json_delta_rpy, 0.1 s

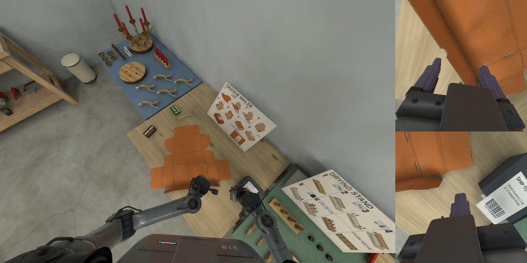R 189 -208 118, 19 10 -98, 18 -98 -7, 0. L 206 4 109, 0 8 -100, 87 -50 -4, 77. Base. Camera 216 3 965, 36 2 -93, 6 -100 0

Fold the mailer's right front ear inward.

{"left": {"position": {"x": -0.6, "y": 4.2, "z": 0.0}, "rotation": {"roll": -0.7, "pitch": 0.4, "yaw": -7.8}, "grip": 0.96}}
